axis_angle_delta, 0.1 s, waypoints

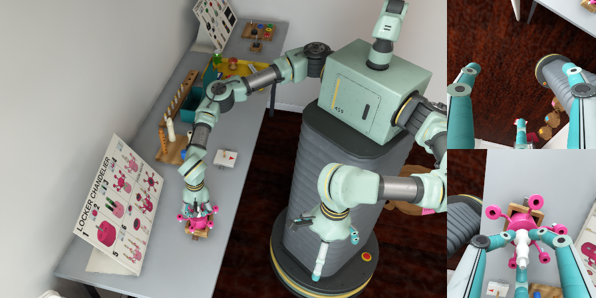R 617 -195 99, 0 0 -100, 38 -93 0, 24, tips 0 -19 146, 19 11 146, -17 10 147. L 555 259 402, 0 0 -100, 0 -100 0, 142, tips 0 82 147, 71 -41 147, -71 -41 147. Base. Camera 1022 478 1236, -43 -54 -72, -77 64 -2

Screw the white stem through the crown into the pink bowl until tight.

right position: 0.0 0.1 -0.1; rotation: 0.00 0.00 -1.00 46.4; gripper: 1.0; thumb: 0.0 1.0 -0.4; index: -1.3 -0.6 -0.6; middle: 1.2 -0.9 -0.6
left position: 0.1 0.0 -0.1
base: 0.0 0.0 0.0
